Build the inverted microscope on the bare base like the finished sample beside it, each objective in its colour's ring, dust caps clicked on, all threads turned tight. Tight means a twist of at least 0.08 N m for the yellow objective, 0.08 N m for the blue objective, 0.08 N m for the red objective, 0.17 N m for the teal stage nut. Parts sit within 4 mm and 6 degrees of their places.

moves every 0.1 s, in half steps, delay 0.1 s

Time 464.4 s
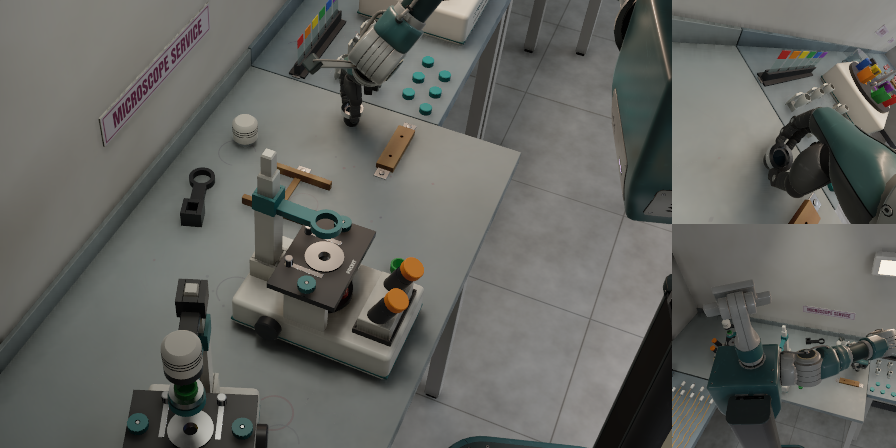C548 R523788584500600500489500599032t515523624i524570625m506571625r490540559l479539553e579677573

R503474497i499491498r500501498
R501452493
R500432486500498500500r499501499l500501499
R498412470500492500500
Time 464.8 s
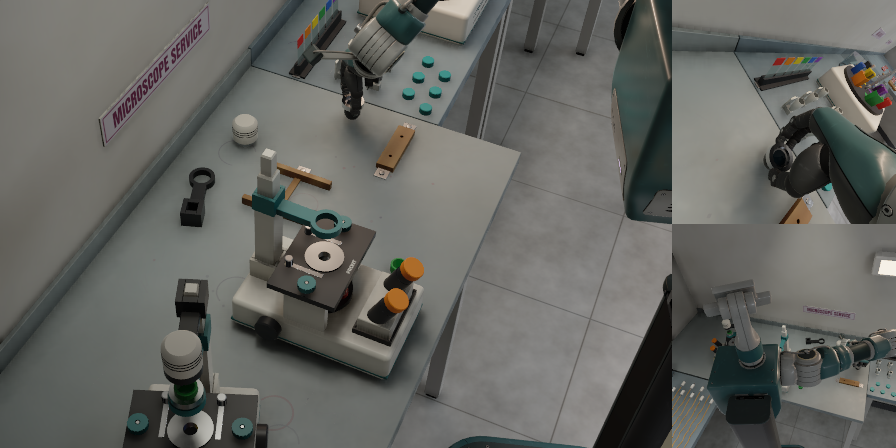C548 R523782584500600500489500599032t515523624i524570625m506571625r490541557l479540552e581674574

R496402455500486500500e540460516
R494402439500478500500m501491498r500502499l500501500
R491406428500470500500
R489412421500466500500
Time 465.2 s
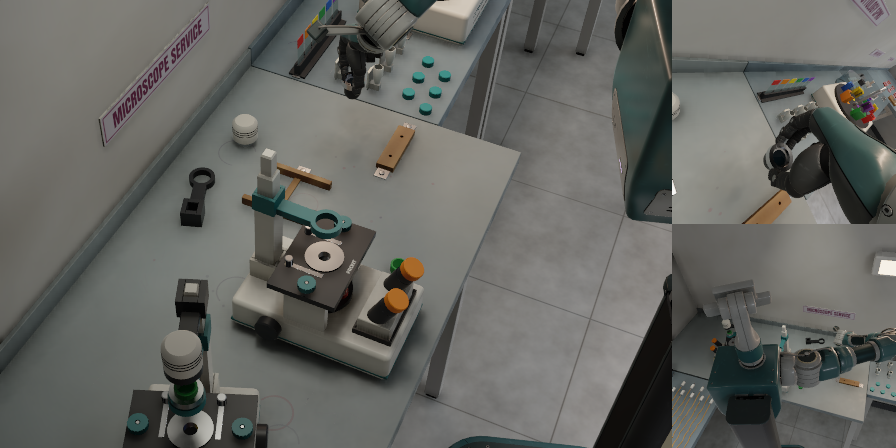C548 R522763574500600500477499597032t515523624i524570625m506571625r490543556l478542551e589667577

R490416417500466500500
R488420414500468500500
R487422411500468500500
R486424410500466500500e489482500
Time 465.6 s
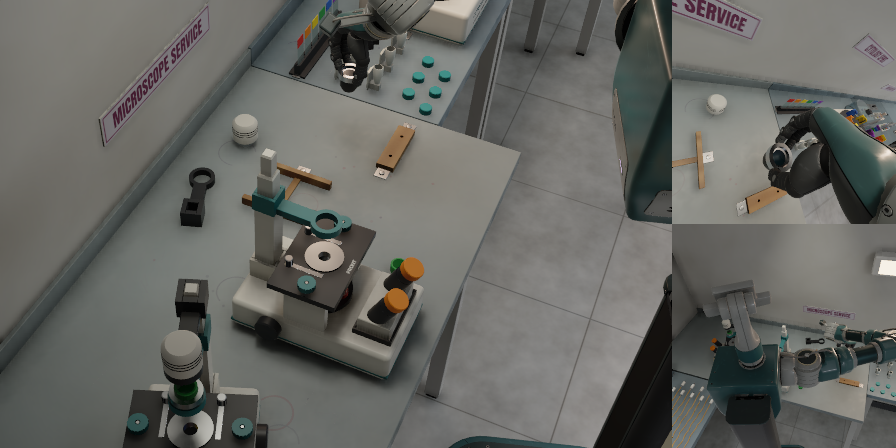C548 R519746558500600501455499589032t515523624i524570625m507571626r490543556l478542551e593664578

R487428408500466500500
R486432407500466500500
R487436403499468499500
R486438399499468499500
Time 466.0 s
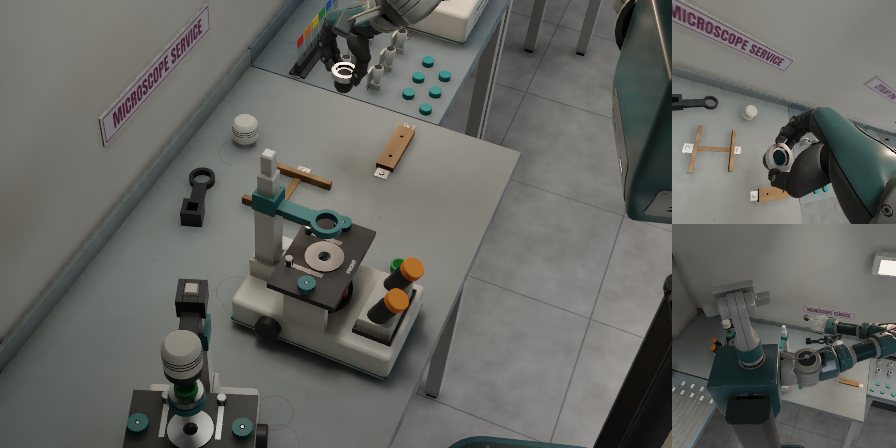C548 R516731539500600501435499576032t515523624i524570625m507571626r490543556l478542551e589661577

R486444396500466500500e443476482
R488452393500466500500e437474479
R490460391500466500500e431476471
R492472388499466499500t503517496i498491498e427480464
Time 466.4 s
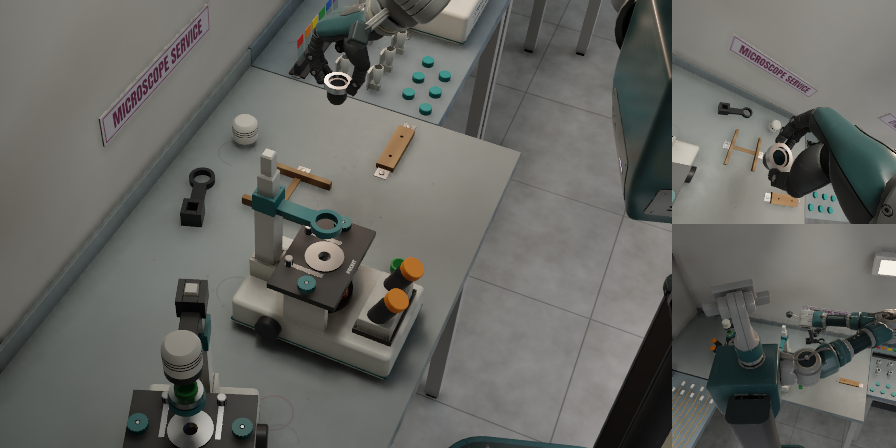C548 R512720518500600501419499559032t515523624i524570625m507571626r490543556l478542551e577656573

R492482386500466500500e421484456
R495494383499464501500e422490451
R497508384499464501500e422498443
R497526390499464499500e428510443
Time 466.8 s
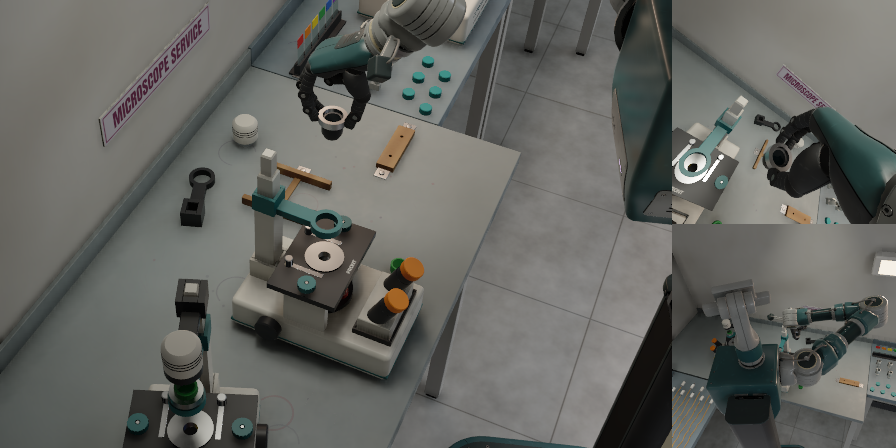C548 R510718494500600501407499537032t517523624i524570625m507571625r490543556l478542551e559653564

R498542400499468499500e433522440
R502556422500476500500
R503558448499484501500
R502546472499492501500t500517496
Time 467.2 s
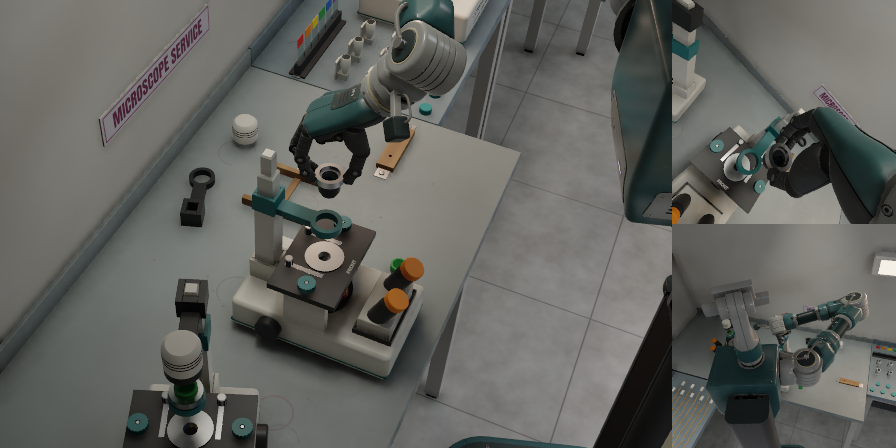C548 R510727476500600501402500518032t517523624i524570625m507571625r490543556l478542551e545656552

R502532489
R501516496
R503504497
R503498497
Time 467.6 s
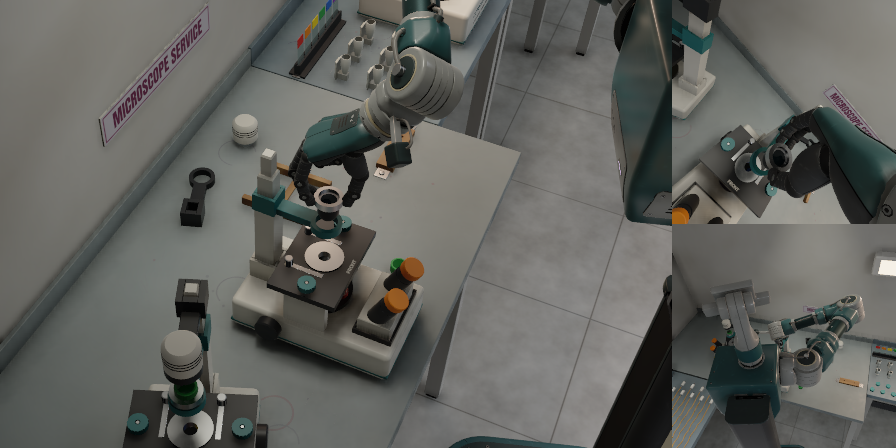C548 R509733474500600500401500516032t516523624i524570625m507571626r490543556l478542551e542662549

hold
hold
R500502494503500503500
R500506492509500505500
R501510490
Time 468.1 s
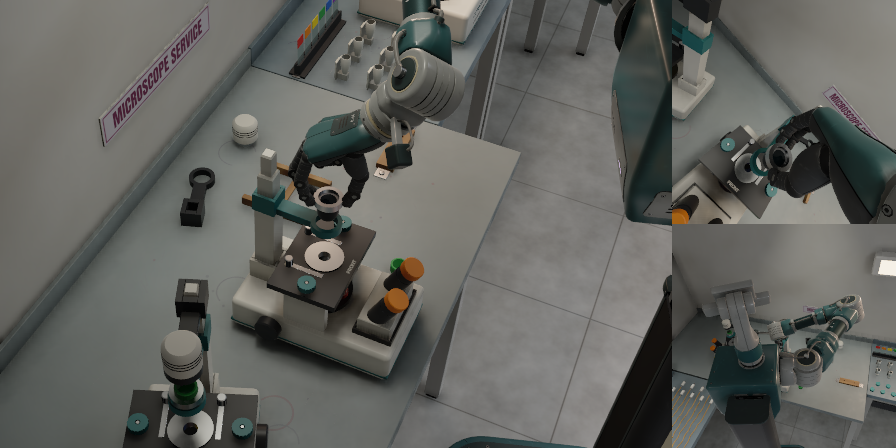C548 R509734474499600501401498516032t516523624i524570625m507571626r490543556l478542551e542662549

R503510494
R503510500
R503508500
R501508499e499496499
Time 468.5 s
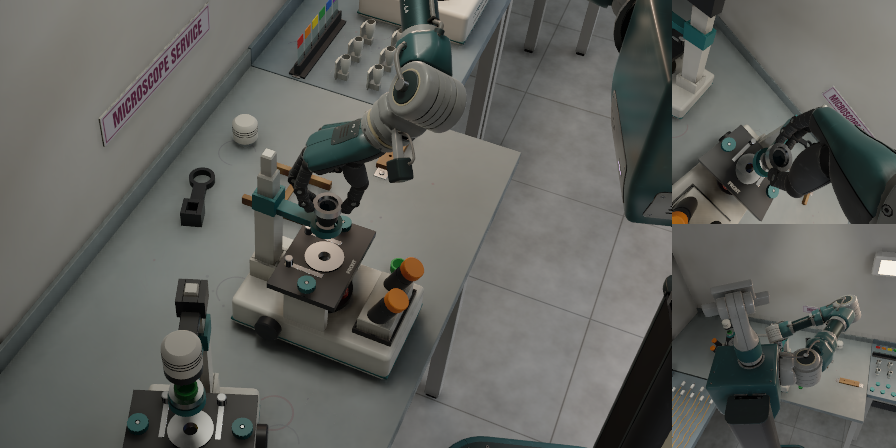C548 R509736473498600504401497516032t516523624i524570625m507571626r490543556l478542551e540663547

R501508496e499500499
R500506497e501502501
R503506497
R501504499
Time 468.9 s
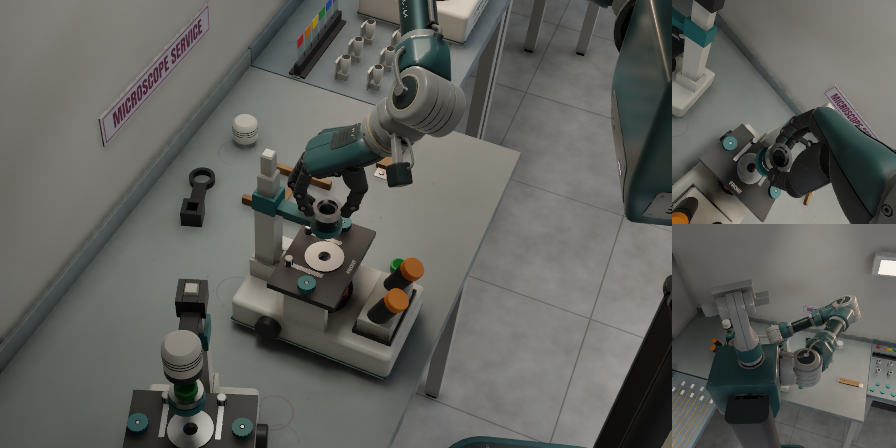C548 R509737473497600504401497516032t516523624i524570625m507571626r490543556l478542551e540664546

R503506497
R501506499
R503508497
R501510499
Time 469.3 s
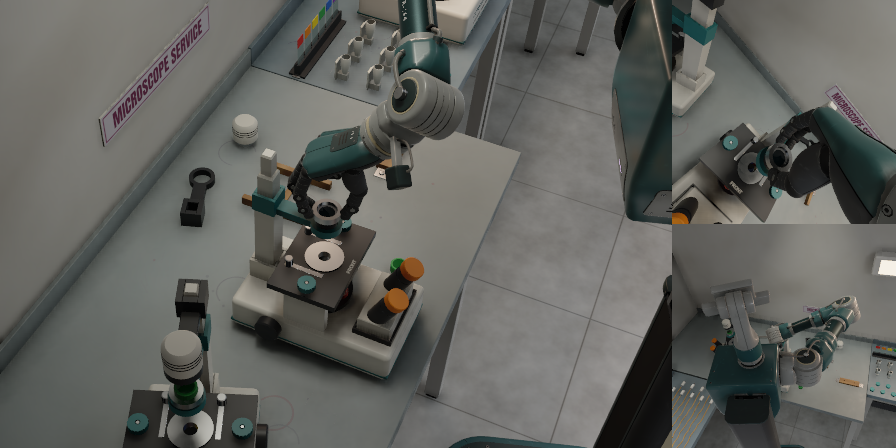C548 R509739473497600504401497516032t516523624i524570625m507571626r490543556l478542551e540665546

R503510497
R501508499
R503508497
R501510499
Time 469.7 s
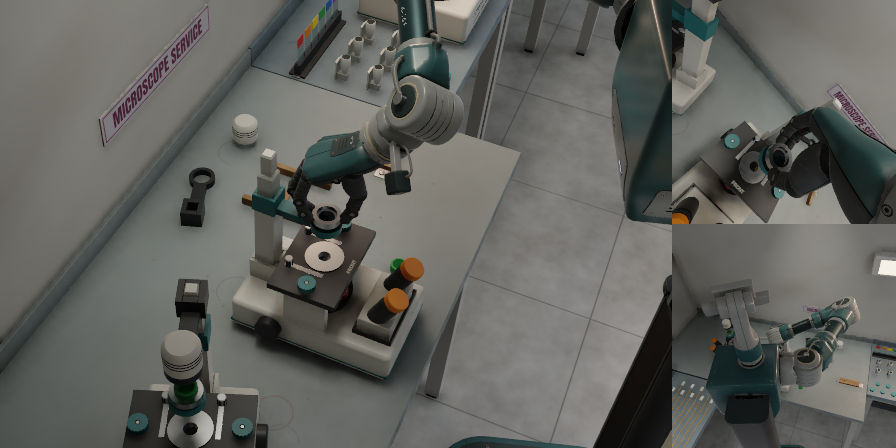C548 R509741473498600504401497516032t516523624i524570625m507571626r490543556l478542551e540666546

R501510496
R501498499
R501498499
Rt500518495i499492498
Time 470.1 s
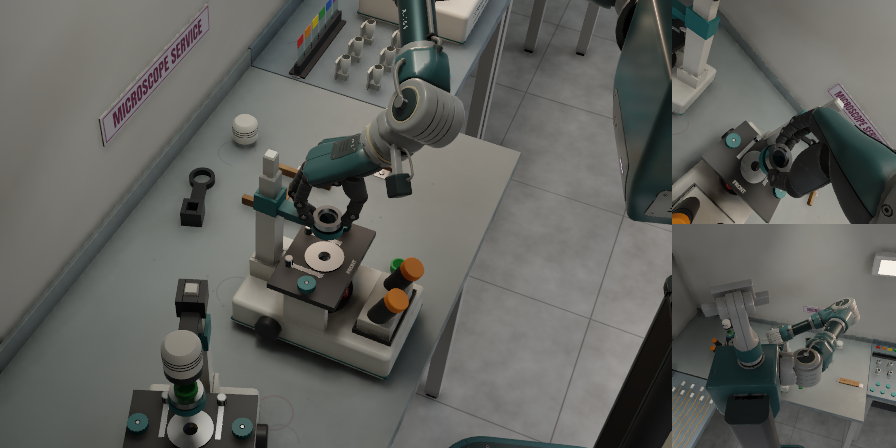C548 R509742473497600504401497516032t516523624i524570625m507570625r490543556l478542551e540667546

hold
hold
hold
Rt501517496i499493499m500492497
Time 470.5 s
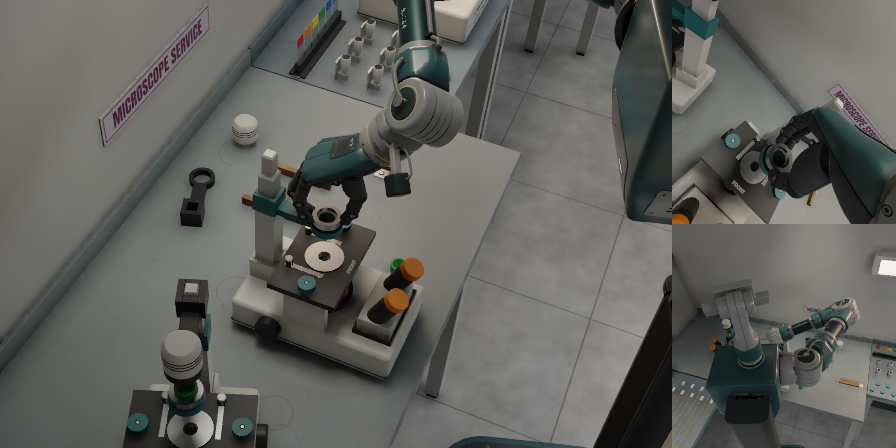C548 R509742473497600504401497516032t515523624i524570625m507570625r490543556l478542551e540667546

Rt500508499i499497500m500496499
Rt500499500i500500499m500500501
Ri500501500m500501500
Rt500499500i500502500m500502500
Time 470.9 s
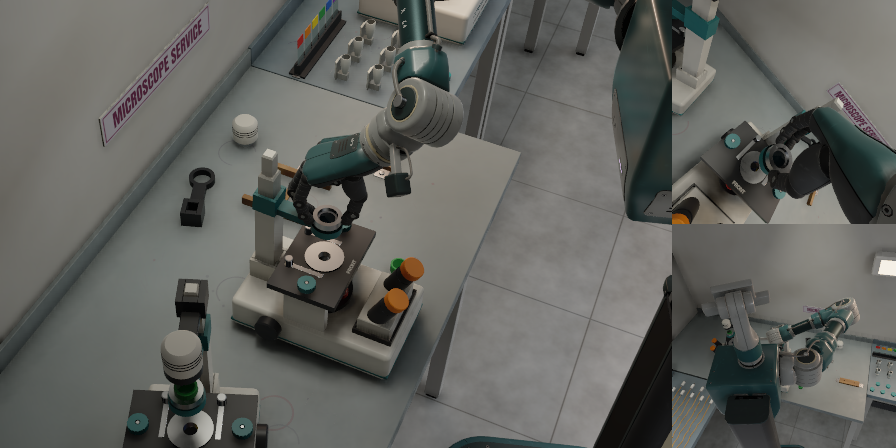C548 R509742473497600504401497516035t515520624i524570625m507571626r490543556l478542551e540667546

Rt500499500i500503500m500503500
Rt500498500i500503500m500504500
Rt500497500m500504500
Rt500498500m500504500
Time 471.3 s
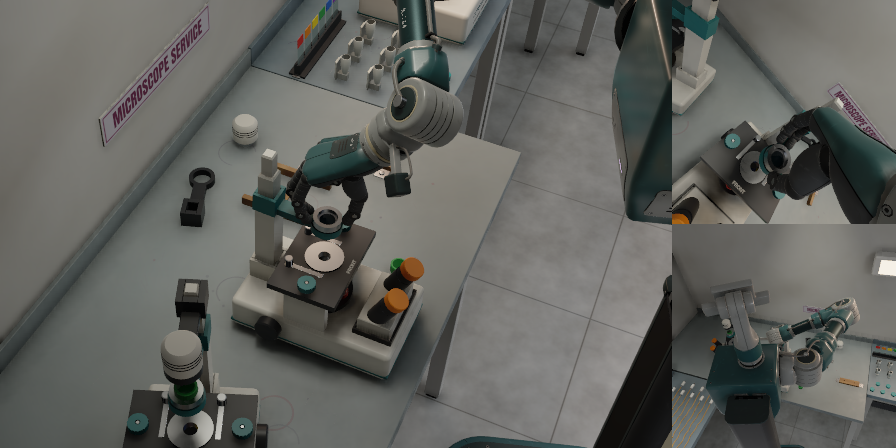C548 R509742473497600504401497516040t515519624i524574625m507574625r490543556l478542551e540667546

Rm500501500
hold
R501494499t500497500i500505500m500503500r500500503l500500502
R501484499t500501500i500501500m499500500r500497506l501498505
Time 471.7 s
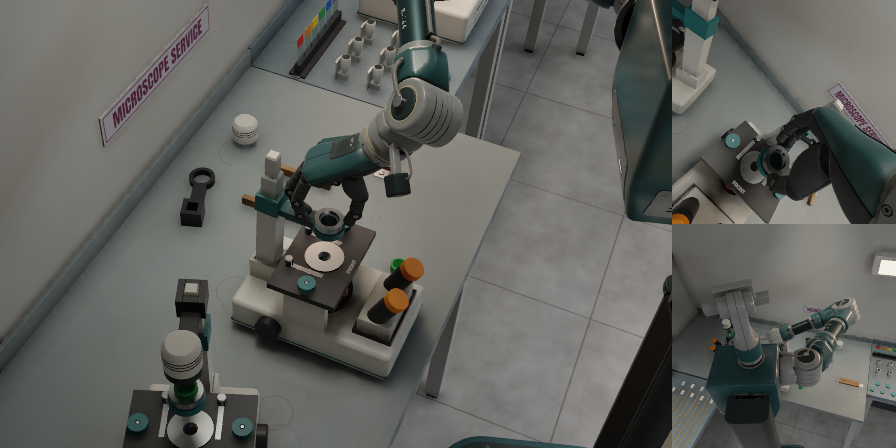C548 R509742473497600504401497516043t515517624i524574625m507576625r490543556l478542551e540667546

R507466501t501505500i500498500m500498500r500497509l501497508
R514448508t501511499i499494500m500494499r500498505l501498505
R526446525t500502500i500499500m500499500r500500504l500499503
R538460547499500499500m500499500l500500501e548470557
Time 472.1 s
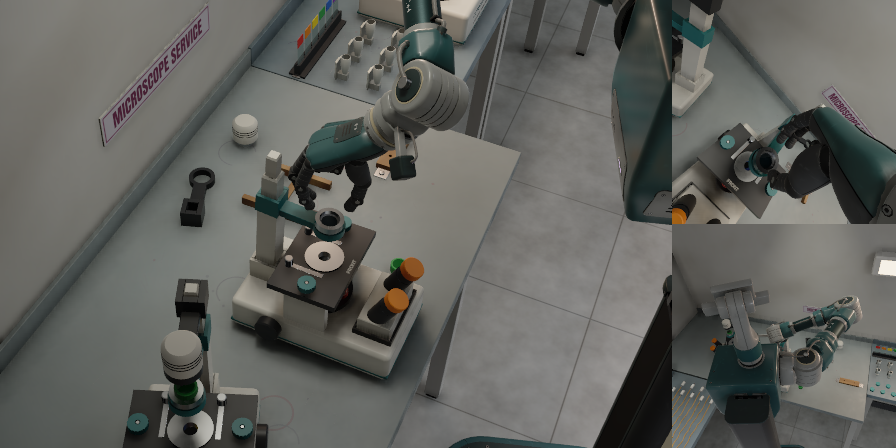C548 R511734475497600504401497516035t515523624i523572625m506573625r490540565l479539559e541664548

R543488565i500501500e567482569
R539514572499500499500
R537544568497500497500
R540566560
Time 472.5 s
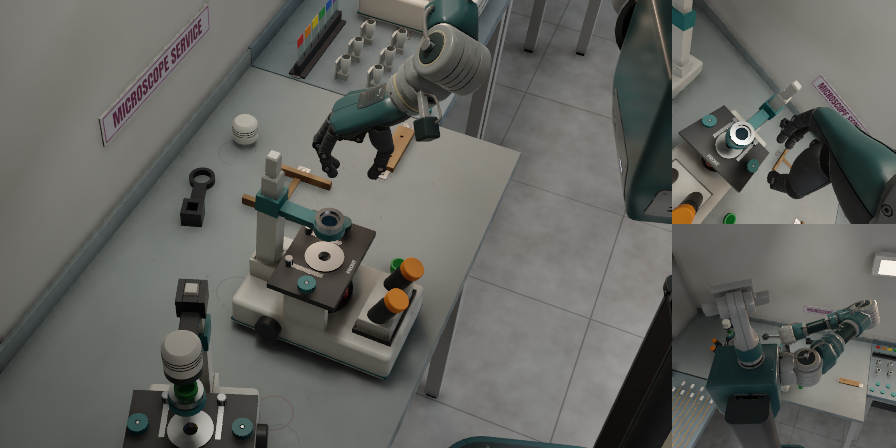C548 R518733488498600503401498516039t515520625i524574625m506574625r490540566l478539559e553660560

R548582545499500499500
R555590530499500499500e545546523
R558594514497500500500e537558513
R555596503497500500500e530568503
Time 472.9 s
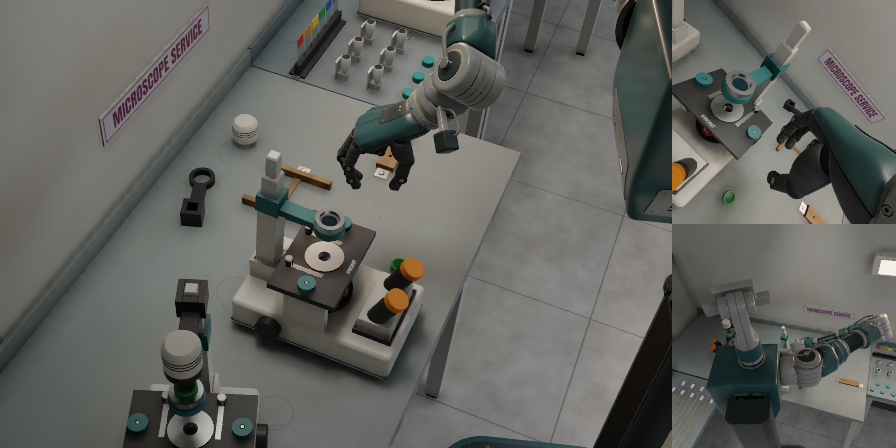C548 R528750497500600501401499516039t515520625i524574625m506574625r490540566l478539559e566669568

R552598497e521572495
R541602495e518574490
R531596493
R520582494
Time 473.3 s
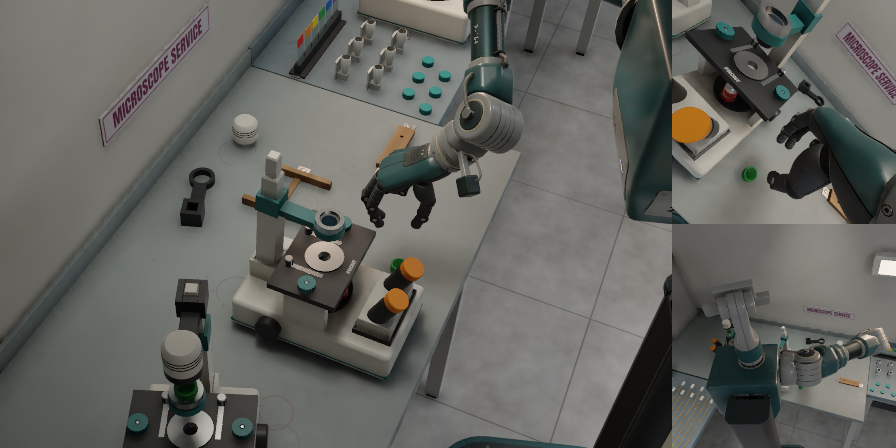C548 R538771497500600500401500515039t515520625i524574625m506573625r490540566l478539559e570683567

R510560495
R504540498
R501522499
hold
